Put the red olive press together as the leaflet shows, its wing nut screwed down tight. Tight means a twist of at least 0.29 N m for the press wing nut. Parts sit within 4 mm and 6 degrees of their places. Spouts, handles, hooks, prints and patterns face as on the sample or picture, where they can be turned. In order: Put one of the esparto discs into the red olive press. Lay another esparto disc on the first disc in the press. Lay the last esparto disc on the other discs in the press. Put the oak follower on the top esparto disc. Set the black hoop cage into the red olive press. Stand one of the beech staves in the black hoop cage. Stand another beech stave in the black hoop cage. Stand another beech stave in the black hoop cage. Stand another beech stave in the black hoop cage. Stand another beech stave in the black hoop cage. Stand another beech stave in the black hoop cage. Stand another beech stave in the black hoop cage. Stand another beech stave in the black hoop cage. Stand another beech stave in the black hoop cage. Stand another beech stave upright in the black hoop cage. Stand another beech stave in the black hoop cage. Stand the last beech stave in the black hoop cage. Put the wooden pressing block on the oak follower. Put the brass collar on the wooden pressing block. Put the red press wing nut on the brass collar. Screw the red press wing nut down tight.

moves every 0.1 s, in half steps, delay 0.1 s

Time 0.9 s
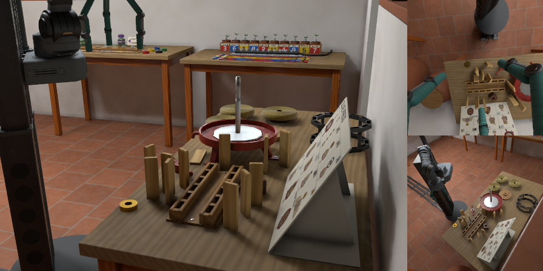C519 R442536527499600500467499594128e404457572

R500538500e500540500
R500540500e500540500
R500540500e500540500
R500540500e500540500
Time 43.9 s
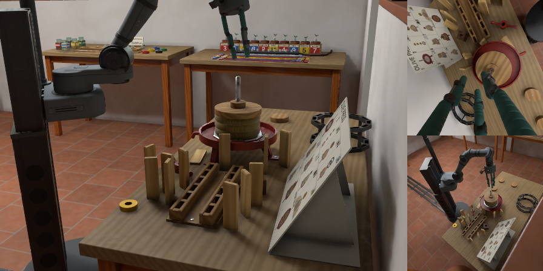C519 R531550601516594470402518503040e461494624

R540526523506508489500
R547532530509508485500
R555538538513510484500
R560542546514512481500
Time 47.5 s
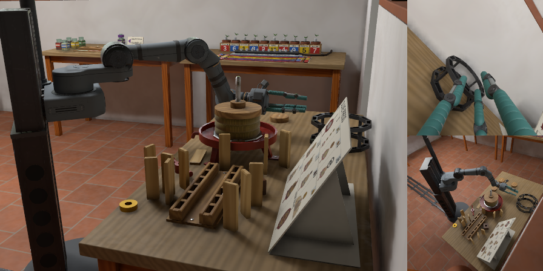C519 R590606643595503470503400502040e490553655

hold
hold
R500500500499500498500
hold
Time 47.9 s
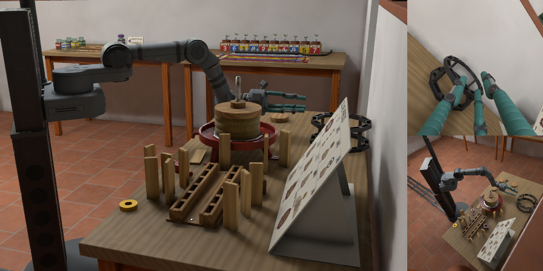C519 R589605643595501469501400501040e490554655

hold
R500520500
R498540501
R498554501
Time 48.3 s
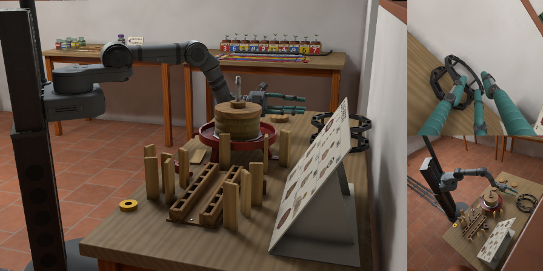C519 R589608642595500469501400501040e490556655

R498558501
R499548498
R502532499
R502516499
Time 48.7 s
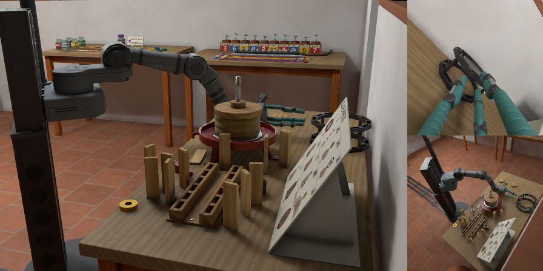C519 R589619642595500469500400501040e489568655

hold
hold
R514498496
R531498491
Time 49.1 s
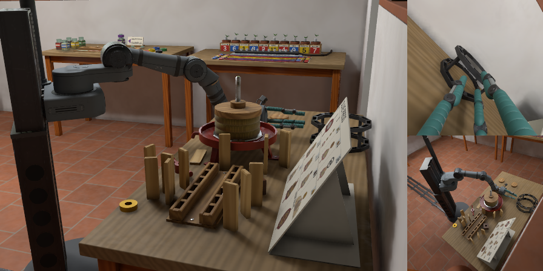C519 R590621642595500469501400501040e488571655

R542500487503500501500
R546500485
R537498489
R524500495
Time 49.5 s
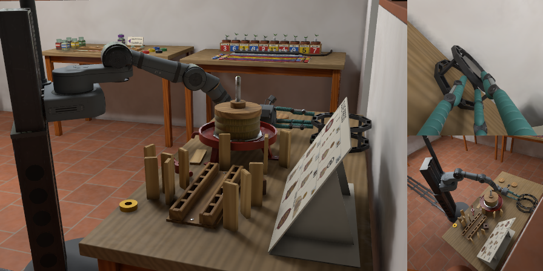C519 R599620639595501469501400500040e488578651

R512500497
hold
hold
R500500500500500500469
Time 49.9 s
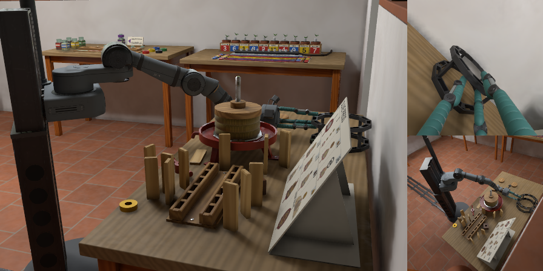C519 R601620639595501469501400500040e487582649

hold
hold
hold
hold
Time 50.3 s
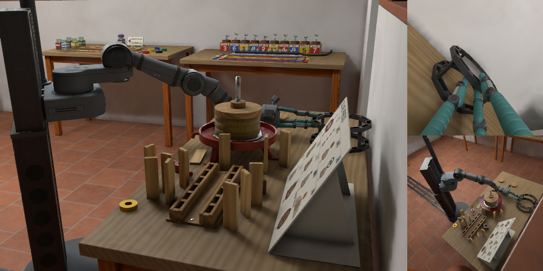C519 R601620639595501469501400500025e487582649

hold
hold
hold
R500500500500500500500
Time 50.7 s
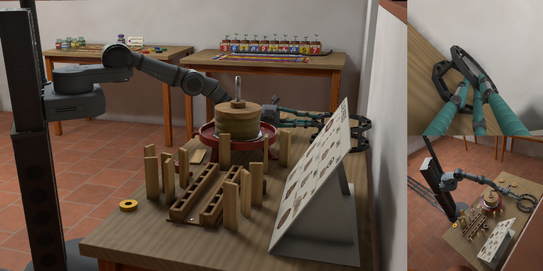C519 R601620639595501469501400500023e487582649

hold
hold
R500476500
R500452500
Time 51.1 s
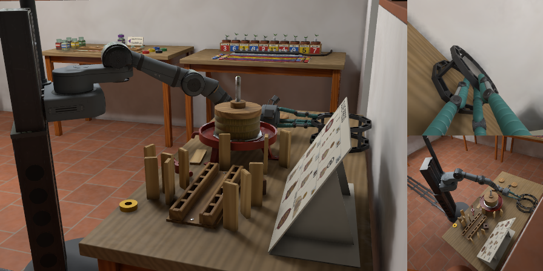C519 R601620639595501469501400500023e486582649

R491422499499504498500
R477400497499508492500
R464392496498510490500
R454396493496512491500
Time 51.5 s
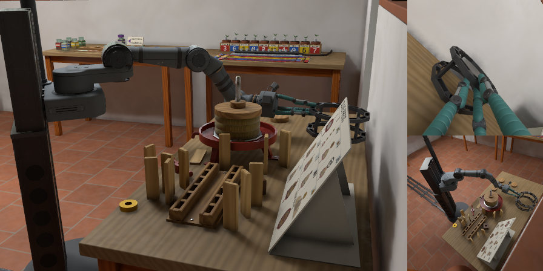C519 R597606638594505466505400499023e491560652

R448400489496516491500
R444404491498518490500
R440408492496518491500
R438408491496518491500
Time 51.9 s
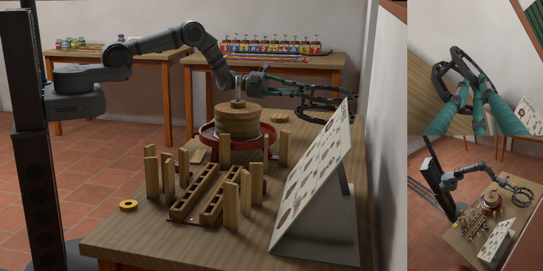C519 R585588636589506455505400498023e487538657

R437408489496518491500
R437410489496518491500
R437412489494518492500
R435412490494518492500
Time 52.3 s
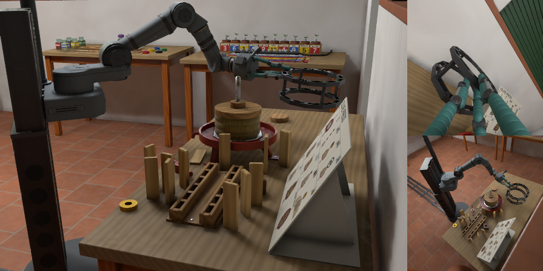C519 R571571633582506442505400498023e478521662

R433412489494518492500
R431414490494518492500
R428418489494520492500
R424424488494522492500
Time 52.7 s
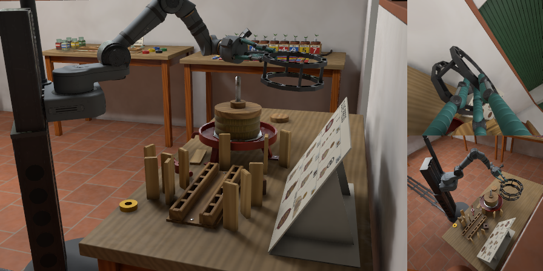C519 R555555631572505431505400497023e467508665

R417436489492522492500e463472511
R410454487493522494500
R410484485493522494500
R413518488493522494500
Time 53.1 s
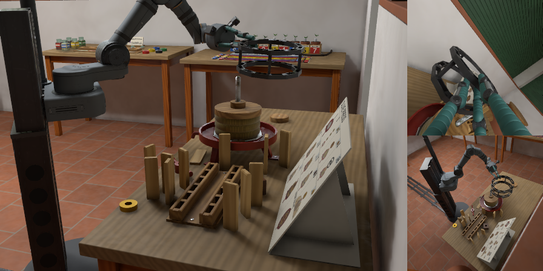C519 R537545628559504419503400497023e457500667

R428550493492518497500
R443568493495512498500
R454576493495508498500
R459574495495508498500
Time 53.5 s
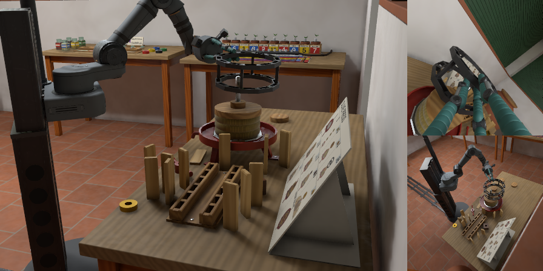C519 R522557626549503413502400498023e457504673

R471558499495506498500
R483538501495504498500
R493514499
R497500499
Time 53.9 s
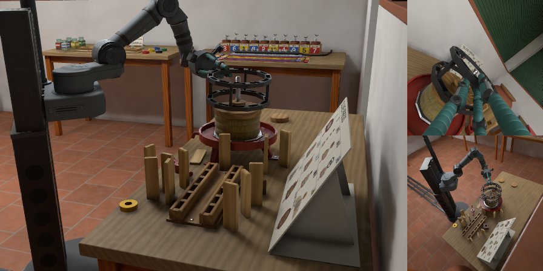C519 R517570625546503411503400498023e461513678

hold
hold
R498494501491500495500
R497496499
R498506501487500495500
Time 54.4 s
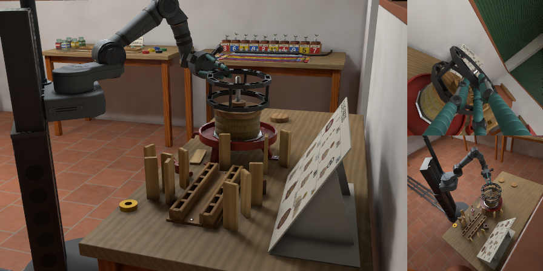C519 R517570625546502411502400499023e462514679

R498514501484500492500
R498522501486500493500
R498524501490498496500
R496528500
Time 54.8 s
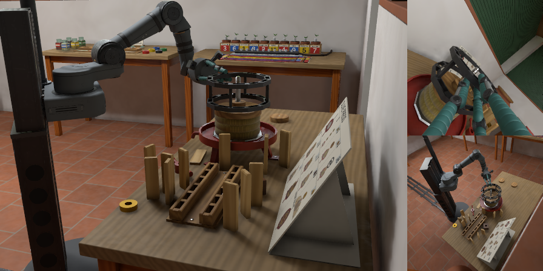C519 R517574625546495411499400505023e465521681

R497534499492500497500
R500548500
R498560501
R498562501
